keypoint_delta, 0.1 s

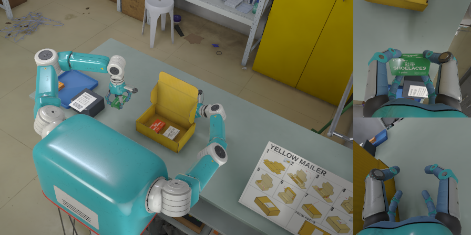R 137 1220 1197, -71 44 55, 54 84 1, 70, tips 0 -41 123, 42 0 123, 0 42 123, -42 0 123. L -174 1146 1140, 1 100 1, 36 0 -93, 61, tips 0 37 123, 38 0 123, 0 -38 123, -38 0 123. Base. Camera 2072, 6 73 68, 100 -9 0

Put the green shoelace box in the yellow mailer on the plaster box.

R500500500503504500498496500t500500500i500500500m500500500r500500500 L543500477488499511513499488t500492498i488502498m499512498r512502497 B500500500
